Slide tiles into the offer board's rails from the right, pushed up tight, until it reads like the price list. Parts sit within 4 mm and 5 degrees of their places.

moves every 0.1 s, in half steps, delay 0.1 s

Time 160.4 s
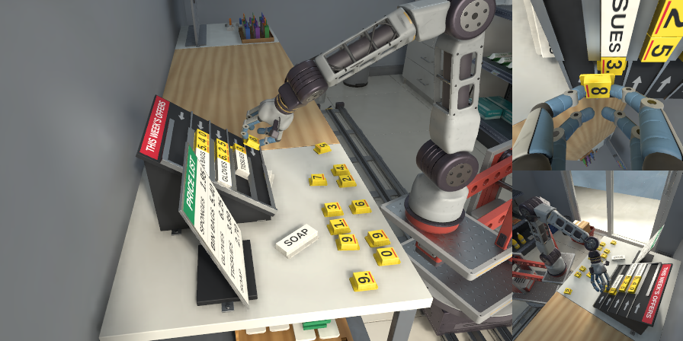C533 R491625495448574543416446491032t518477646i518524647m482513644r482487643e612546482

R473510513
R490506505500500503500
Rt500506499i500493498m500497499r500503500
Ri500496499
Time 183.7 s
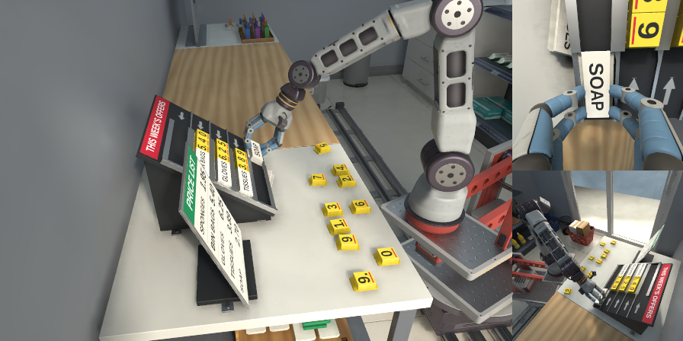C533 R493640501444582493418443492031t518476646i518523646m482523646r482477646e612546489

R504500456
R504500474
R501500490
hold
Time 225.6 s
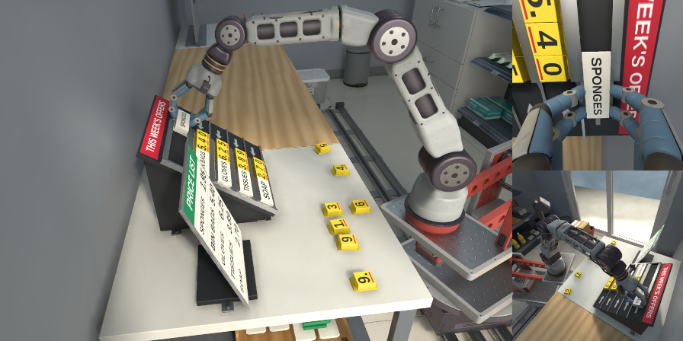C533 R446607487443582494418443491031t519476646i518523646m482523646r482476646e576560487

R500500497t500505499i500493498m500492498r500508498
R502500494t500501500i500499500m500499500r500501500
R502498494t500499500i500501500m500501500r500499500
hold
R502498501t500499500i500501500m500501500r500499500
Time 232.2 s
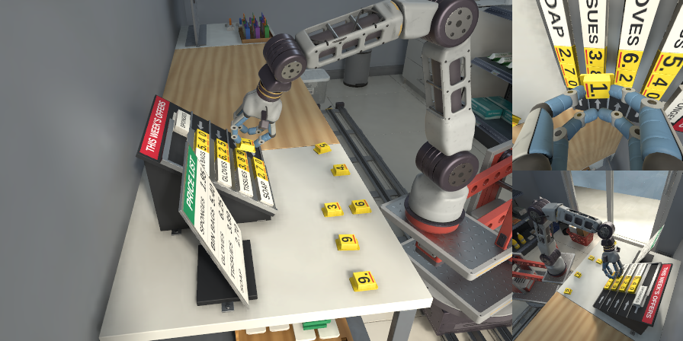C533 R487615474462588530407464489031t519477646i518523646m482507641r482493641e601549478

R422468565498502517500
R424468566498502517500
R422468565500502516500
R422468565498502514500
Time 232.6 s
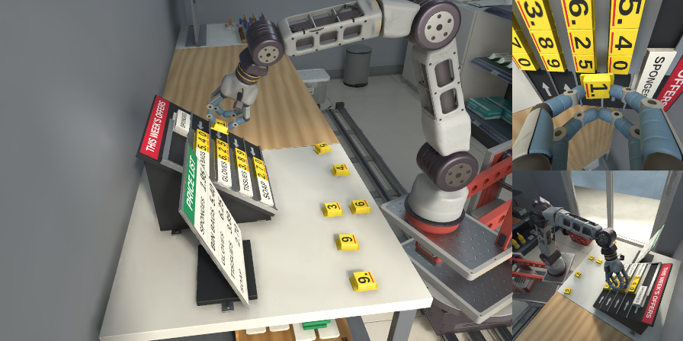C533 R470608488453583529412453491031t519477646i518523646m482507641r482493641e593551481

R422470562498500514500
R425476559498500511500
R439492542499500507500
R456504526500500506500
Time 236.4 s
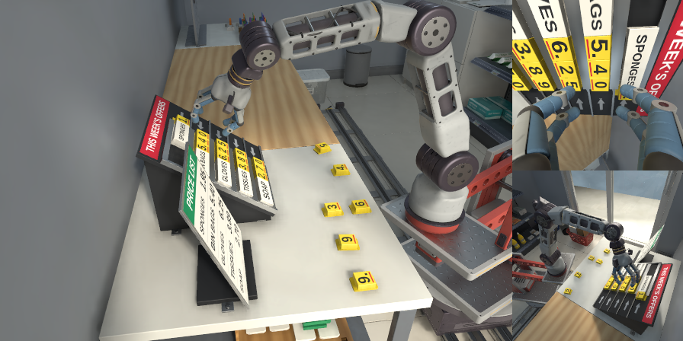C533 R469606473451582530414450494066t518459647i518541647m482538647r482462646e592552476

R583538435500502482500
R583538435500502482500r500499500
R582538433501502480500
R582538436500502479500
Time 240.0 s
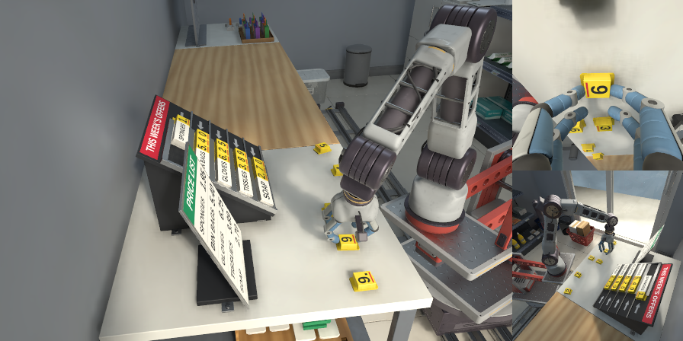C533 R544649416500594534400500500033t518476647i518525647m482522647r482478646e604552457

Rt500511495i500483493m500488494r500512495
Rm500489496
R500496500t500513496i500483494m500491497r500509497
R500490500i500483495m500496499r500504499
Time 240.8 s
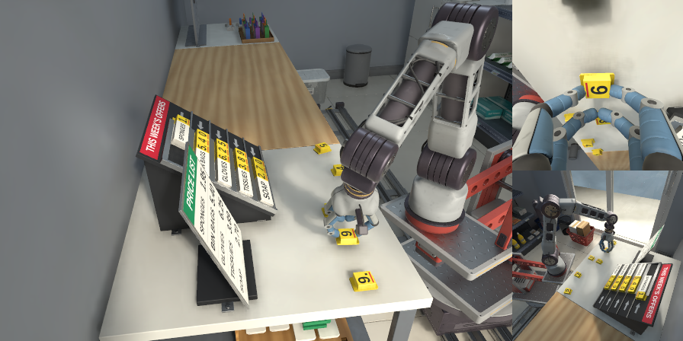C533 R544645416499594534400499500031t518477646i518524646m482507641r482492641e605551459

R436442558498498511500
R427456566499498513500
R422462568501498514500
R421466569501496514500
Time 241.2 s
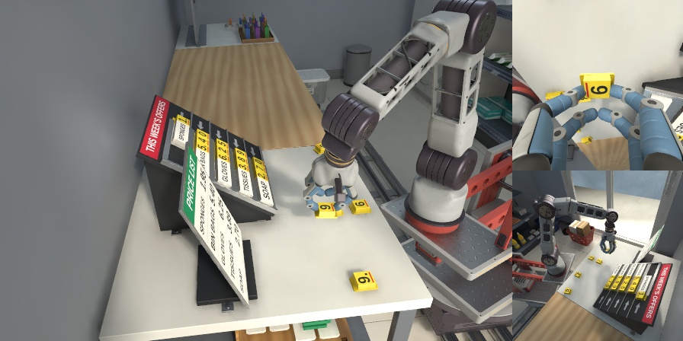C533 R531633428492594533400492499031t518477646i518524646m482507642r482492641e606550465

R421466569501496517500
R421466569500498518500
R421466569500498518500
R421466569500496518500
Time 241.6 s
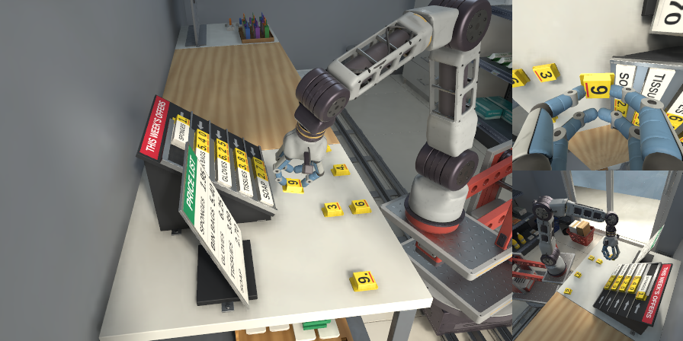C533 R514625442481593533402481497031t518477646i518524646m482507642r482492641e605549470

R422466568500496518500
R422466568500496518500
R422468568500498518500
R421466569500498518500
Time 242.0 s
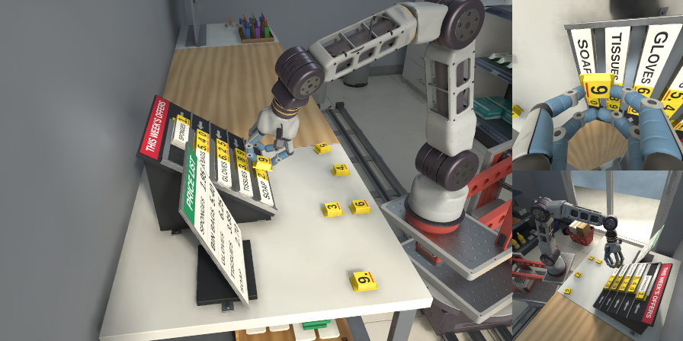C533 R497618457469590531405469495031t518477646i518524646m482507642r482492641e603549474

R421466569500498518500
R421468569501496517500
R421468569501496517500
R421466569500498516500
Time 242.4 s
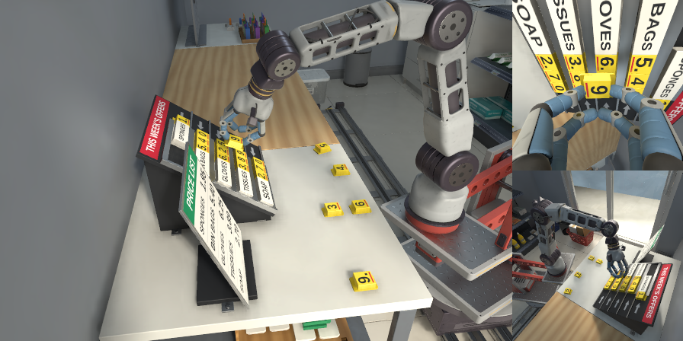C533 R480611471458585531410458494031t518477646i518524646m482507642r482492641e597550477

R421466569500498516500
R422468568500498516500
R421470566501498514500
R422476562499498513500
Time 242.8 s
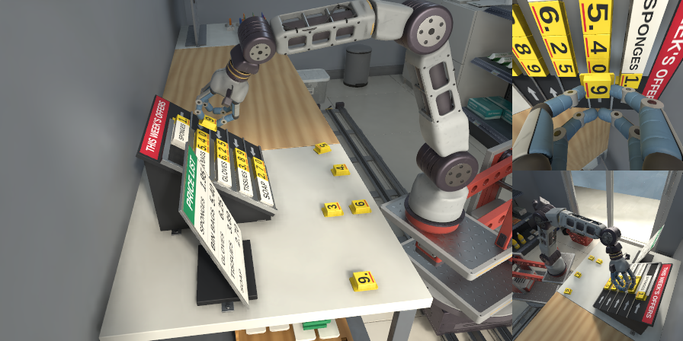C533 R465605484450581529414450492031t518477646i518524646m482507642r482492641e589553480

R435490547501498508500
R455502530500498506500
R475506513
hold
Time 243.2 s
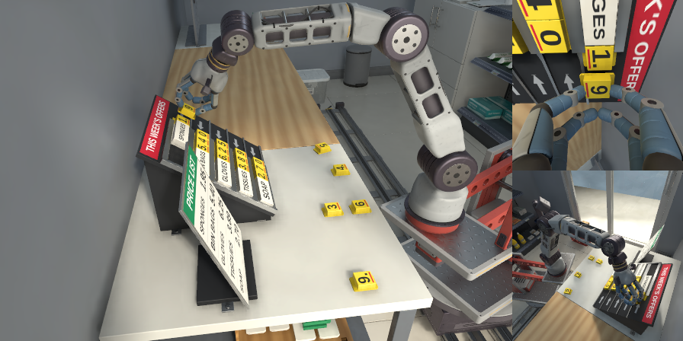C533 R449601496444578528418444491031t518477646i518524646m482507642r482492641e579558483

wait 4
R501500498
hold
hold
hold
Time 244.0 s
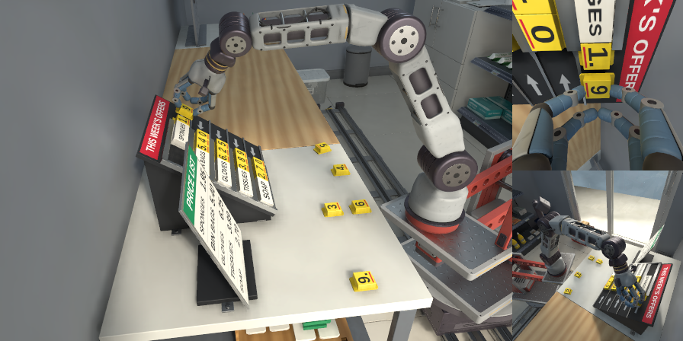C533 R449602496443577528418443491031t518477646i518524646m482507642r482492641e579558483

R492512501
R483522501502500501500
R483522501
R491512498
R498506493
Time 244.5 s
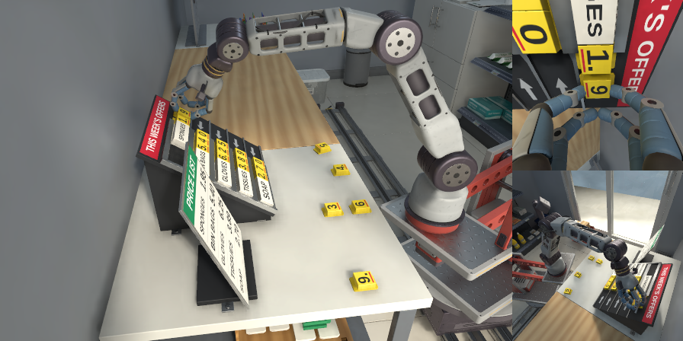C533 R446605496443577529419443491031t518477646i518524646m482507642r482492641e576559483

R501502487
R503502476
R503502466
R504502461
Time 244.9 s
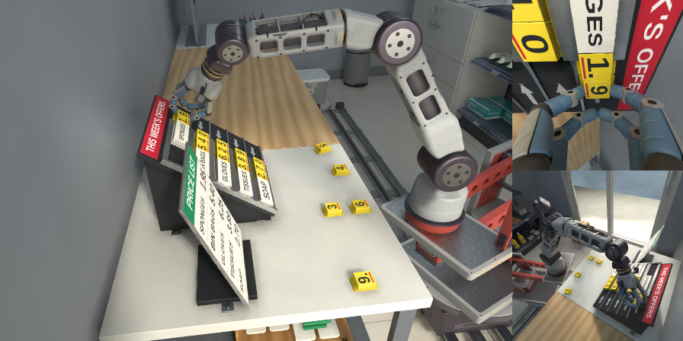C533 R446605494443577529419443491031t518477646i518524646m482507642r482492641e576559482

R503502463
R503502476
hold
R498502499
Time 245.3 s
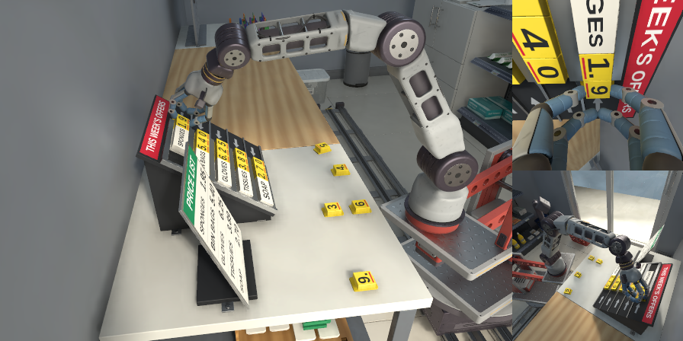C533 R447605487443577529419443491031t518477646i518524646m482507642r482492641e577559479

hold
Rt500509498i500486496
R500500497t500503499i500495499
R501500496t500499500i500501500m500501500r500499500
R501500496
R501498498i500501500m500502500r500498500
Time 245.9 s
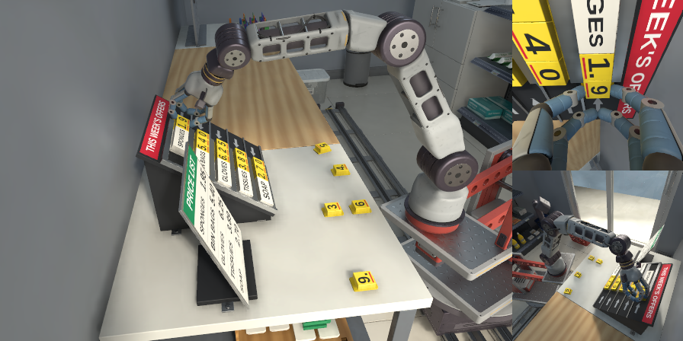C533 R447605486443577529419443491033t518476646i518525647m482507642r482492641e577559479

Rt500499500
R503494503t500497500i500503500m500503501r500497501
R517486504497502500500t500492500i500507500m500511503r500489503
R536480507492508501500t500490500i500509500m500520504r500481504
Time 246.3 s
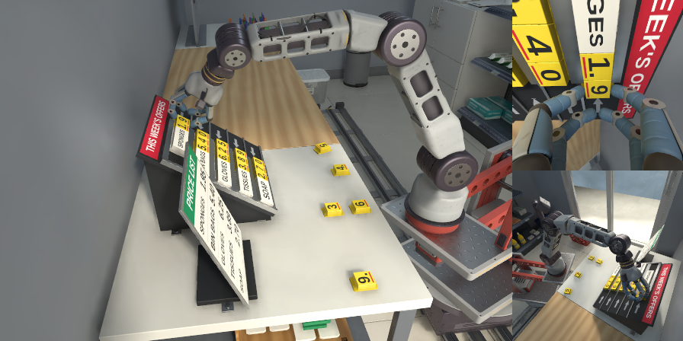C533 R447605486443577529419443491036t518474646i518527647m482509642r482490642e577559479

R565490517477522499500t500489500i500510499m500523503r500478503
R588506524463536497500t500489500i500511500m500521502r500479502
R600520529453550496500t500493500i500507500m500514501
R597534529449558495500t500498500i500503500r500492501
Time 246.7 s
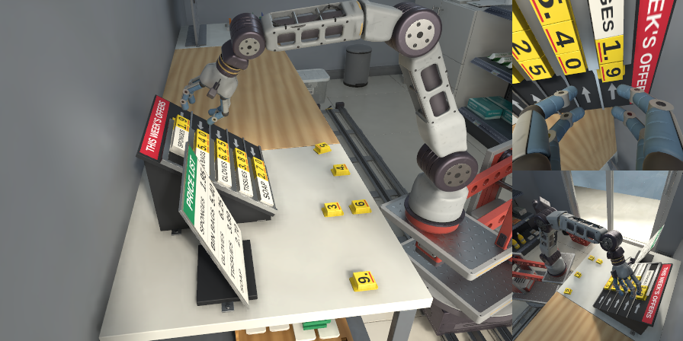C533 R460603489447581525419443512060t518462646i518538646m482532646r482468646e588554482

R591538529448562492500m500504500
R587538528451564489500r500498500
R583536527454564486500r500499500
R581534526457566486500
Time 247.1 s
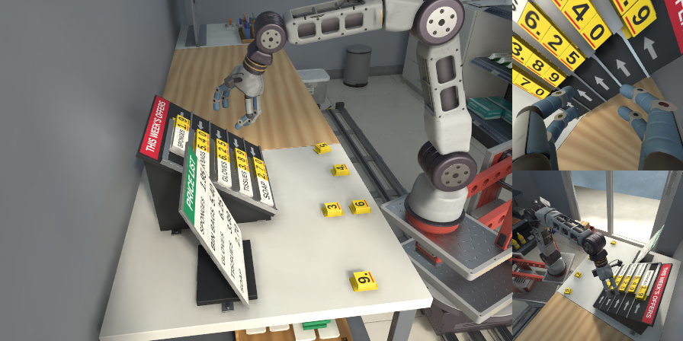C533 R480611495459590514434460563066t518459646i518541646m482540646r482460647e600549485

R578534526459568483500
R577534525460568481500
R574534525463570478500
R577532525467570477500
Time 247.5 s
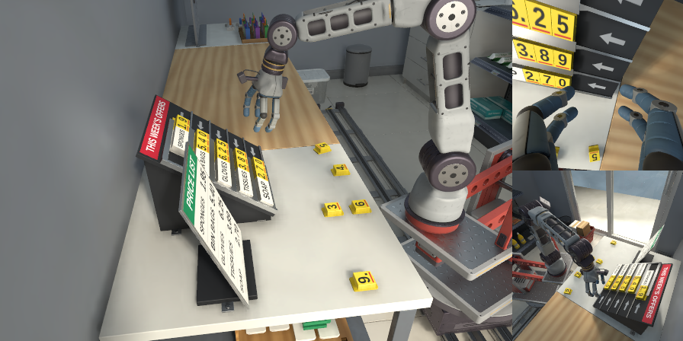C533 R497619499474597502471491595065t518459646i518541646m482540646r482460646e607547488

R577534525470570474500
R578534526472570471500
R580536527477572469500
R583538527478572467500
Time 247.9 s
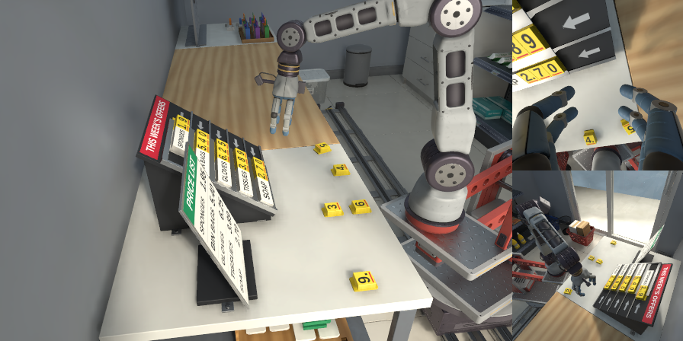C533 R514626504489599489523513596065t518459646i518541646m482540646r482460646e612547490

R587540528481570464500
R591542529485568463500
R593546531489564464500
R587548528492556467500
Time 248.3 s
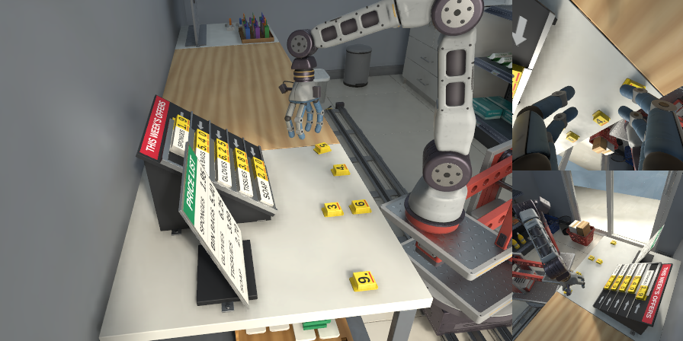C533 R533634510505597477571513569065t518459646i518541646m482540646r482460646e615546491

R565546520494540473500
R539538513498524485500
R516522506499510492500
hold
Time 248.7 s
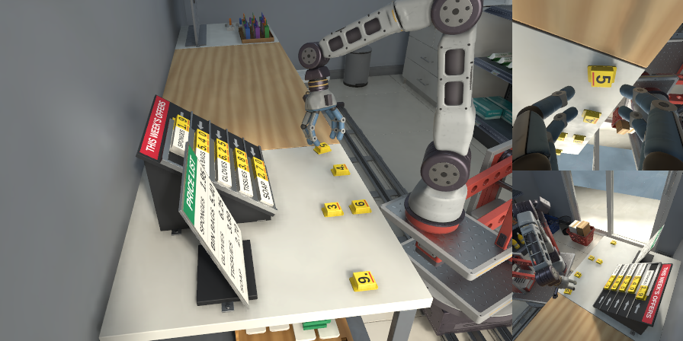C533 R547643514514594469590501543065t518459646i518541646m482540646r482460646e616546493

R500500500
hold
R500502500t500502500i500498500m500498500r500502500
R501514498502502501500t500505500i500495500m500495500r500505500
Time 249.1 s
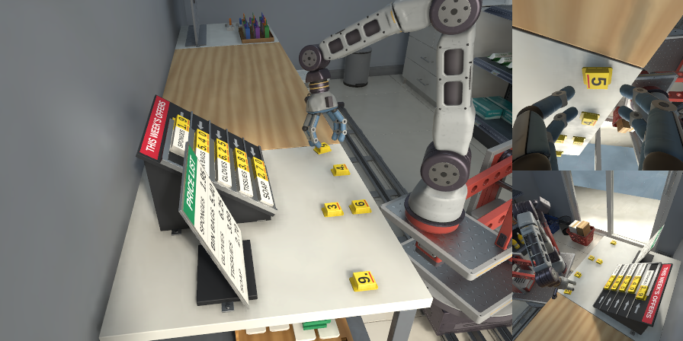C533 R548644514515594469591500542065t518459646i518541646m482540646r482460646e615546493

R501528498502506501500t500508500i500491500m500491500r500509500
R501526498t500510500i500489500m500489500r500511500
R500518500t500511500i500488500m500488500r500512500
R500508500t500511500i500488500m500488500r500512500
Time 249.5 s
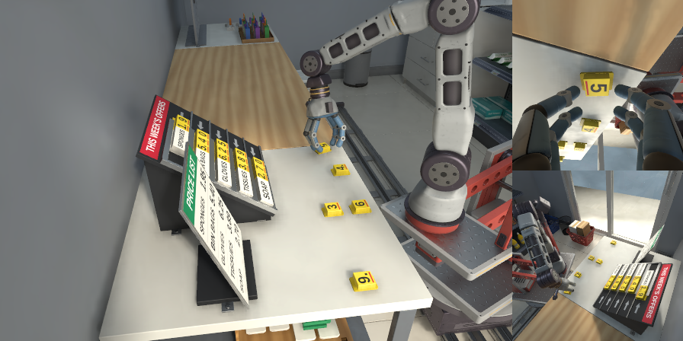C533 R548648514513594469592500540046t518469647i518531647m482531646r482469647e614546494

R500504500t500511500i500489500m500489500r500511500
Rt500504499i500495499m500495499r500505499
Rt500506497i500489496m500492497r500508497
Rt500510496i500483494m500488495r500513495
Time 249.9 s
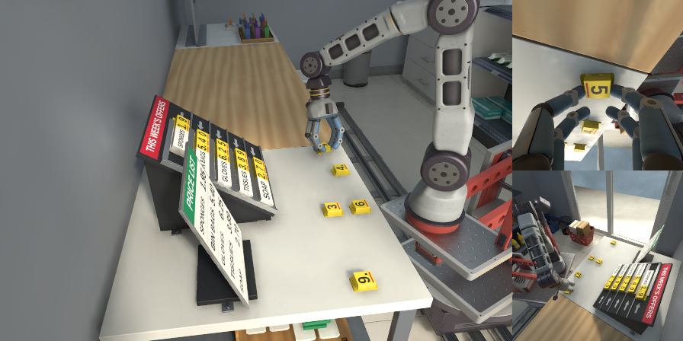C533 R548649514513594469592500540033t518476647i518525647m482520646r482480646e614546494

Rr500511496
Rt500513496i500483495m500491497r500509497
R500496500
R498490499m500498500
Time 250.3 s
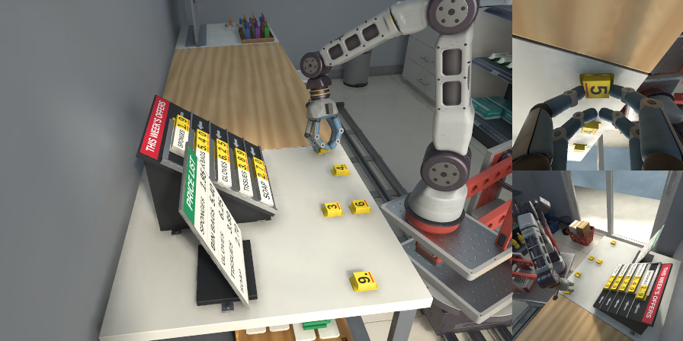C533 R548649514513594469592500540031t518476646i518523646m482508641r482492642e614546494

R496474499500496503500
R487458497500490506500
R464440493502474515500
R440432487506456527500
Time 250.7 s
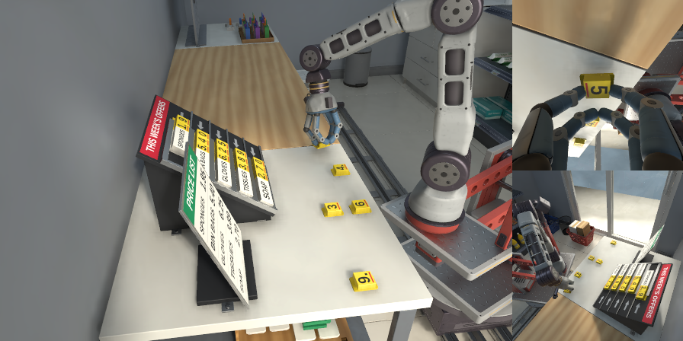C533 R546643513512595470589503545031t518477646i518524646m482508642r482493641e616546493

R419436483511442533500
R408448481514434536500
R405456481517430536500
R409460482518430534500
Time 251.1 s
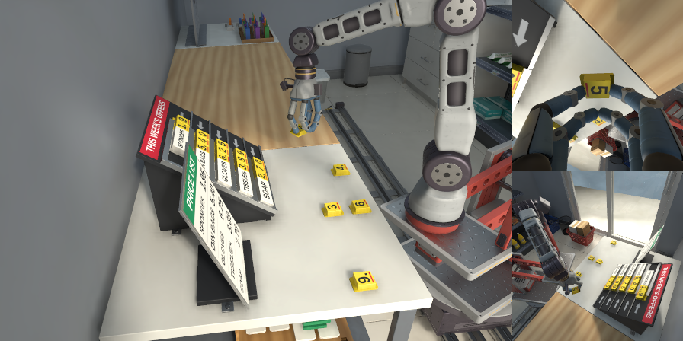C533 R529630510500598481560515579031t518477646i518523646m482508642r482493641e616546491

R415464482522428533500
R417466483525428529500
R419466483527428526500
R419468483530430526500
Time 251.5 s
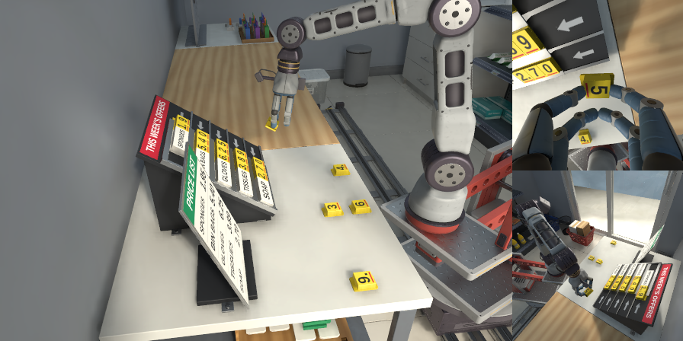C533 R512624507487599492515510598031t518477646i518523646m482508642r482493641e611547490

R421466484534430525500
R421468484537430522500
R419466483540430519500
R418466482541432517500
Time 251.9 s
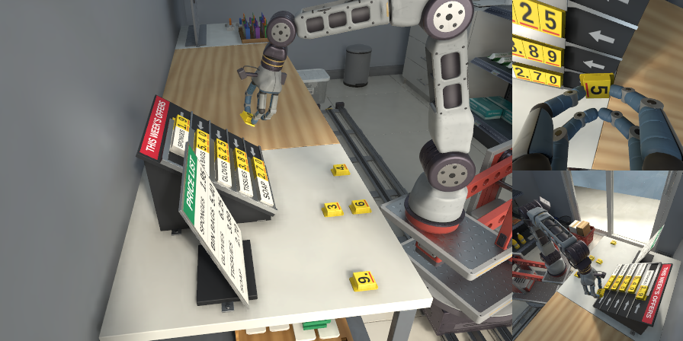C533 R495617504472596504464485592031t518477646i518523646m482508642r482493641e606548489

R417466483543434514500
R415466482546436511500
R408466481549436508500
R404464480550438507500
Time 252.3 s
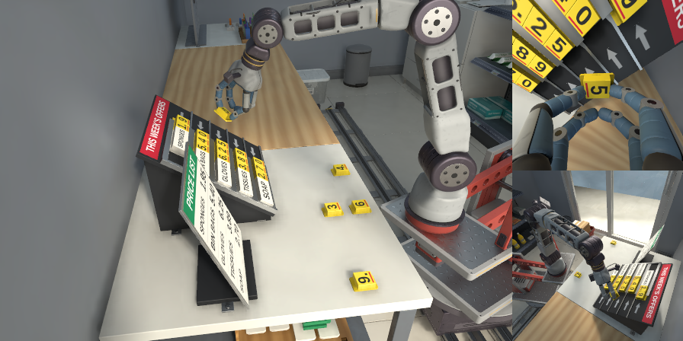C533 R474608500456588517427454550031t518477646i518523646m482508642r482493641e598550487

R402466481550444507500
R405470481546452505500
R421486487534466503500
R444500491520480501500
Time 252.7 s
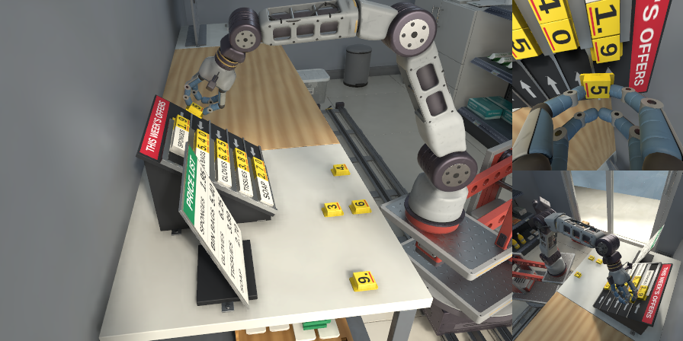C533 R454601497445579527418443501031t518477646i518524646m482508642r482493641e584555484

R471502496510492501500
R491502498
hold
R500502500499500502500
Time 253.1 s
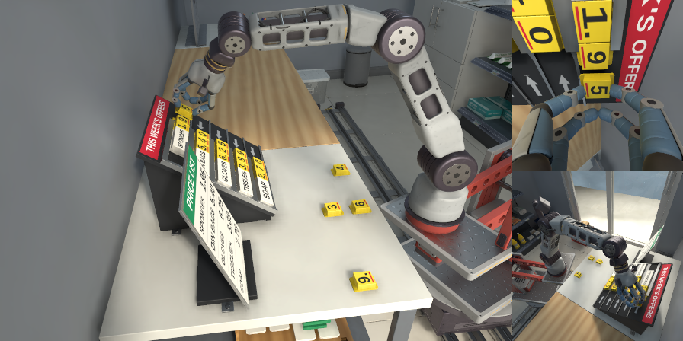C533 R448602496443577529418443492031t518477646i518523646m482508642r482493641e578558483

R500500500
hold
R500502500
R494510500
R489518501
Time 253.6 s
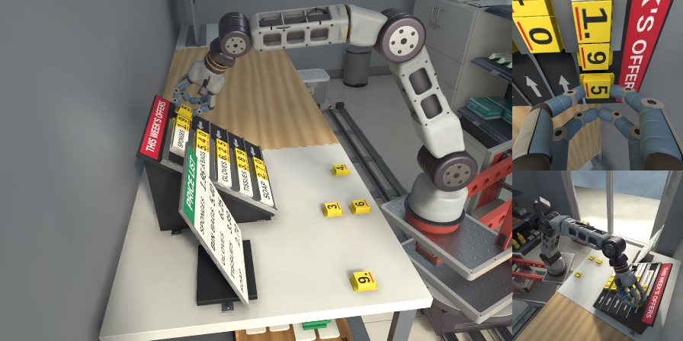C533 R448602496443577529419443492031t518477646i518523646m482508642r482493641e578558483

R487520499500500497500
R491514498
R497506492500500500500
R502500489
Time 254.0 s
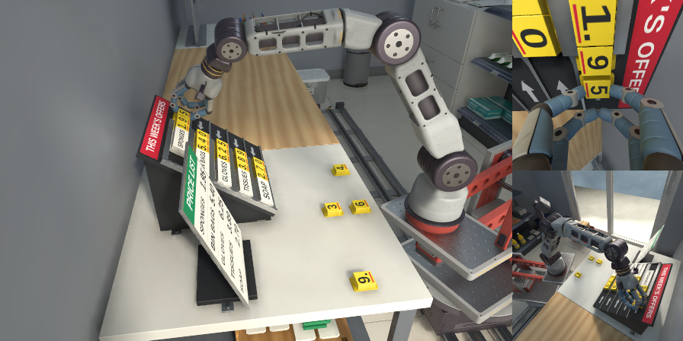C533 R446605496444578528418444493031t518477646i518523646m482508642r482493641e576560483

R504502477
R504502469t500512497i500482494
R503500463
R505500464
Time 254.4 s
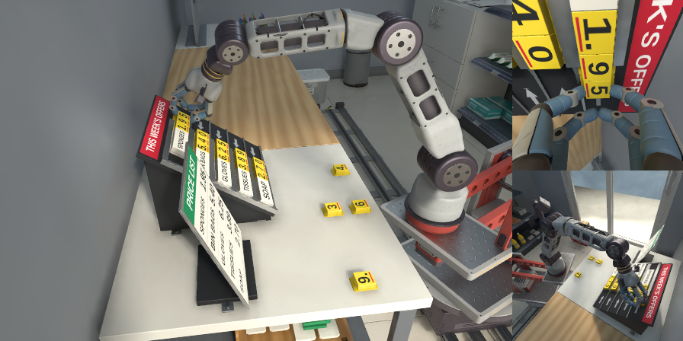C533 R447605491443577529418443492031t518477646i518524646m482508642r482493641e576559481

R501502477
hold
hold
R500500500
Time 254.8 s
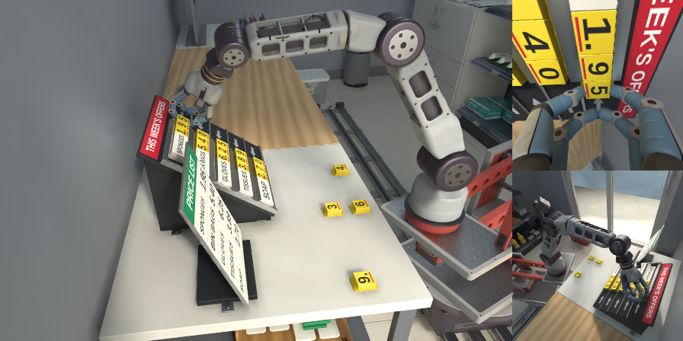C533 R447605487444577529418443492031t518477647i518524646m482508642r482493641e576560479

Rt500509497i500486496r500501500
R501500496t500503499i500495499r500501500
R502500494t500499500i500501500m500501500r500499500
R501498496
R501498498t500499500m500502500r500498500
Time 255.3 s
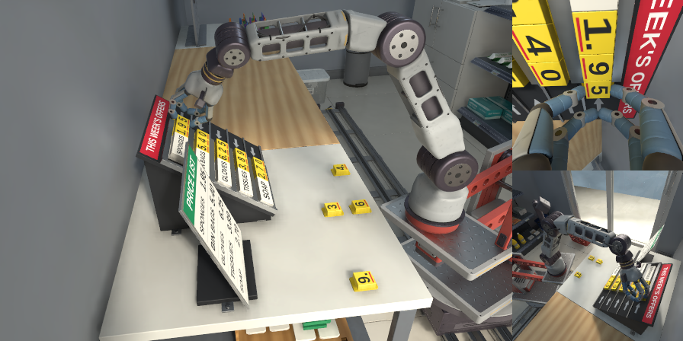C533 R447605486444577529418443492034t518476647i518526647m482508642r482493642e577559479

R503498500t500499500i500500499
R502496504t500497500i500503500m500503501r500497501
R497498519t500494500i500507500m500511502r500489502
R497500534i500506500m500516503r500483503
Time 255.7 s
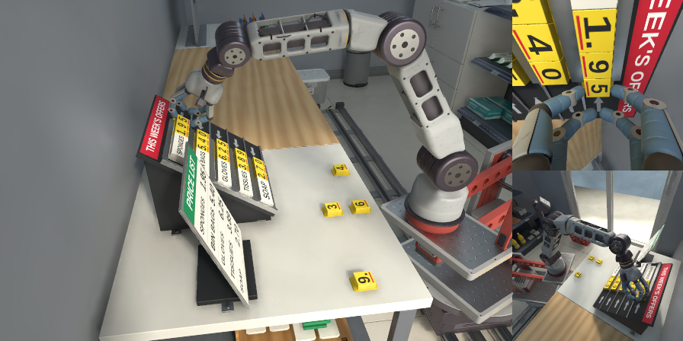C533 R448605486444577529418443492038t518473647i518527646m482511642r482490642e577559479

R507508535t500498500i500503500m500515503r500484503
R517514526i500499500m500511503r500489503
R525520511r500494502
R527522500i500498500m500503501
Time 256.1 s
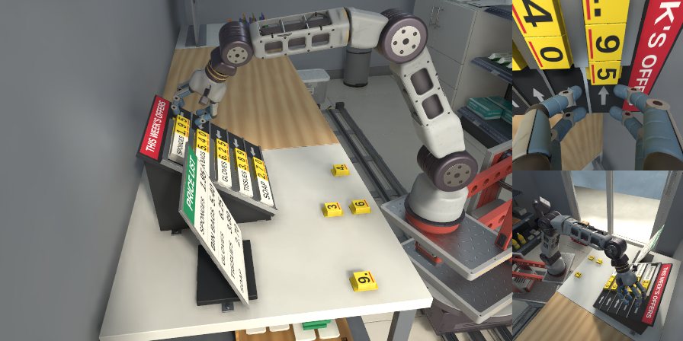C533 R450607493444577528418443492045t518470647i518531647m482527646r482473646e579558481

R520512483r500498500
R509506471m500501500
R505500467r500499500
R504500471
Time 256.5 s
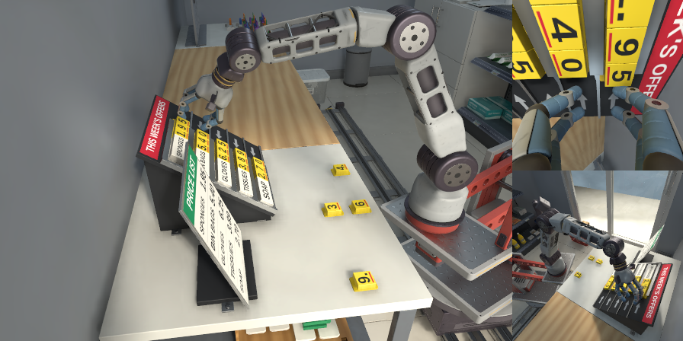C533 R453609489443577528418443492044t518470647i518530647m482529647r482471646e583556481

R503500479
R500500484
R499500492
Rt501501500
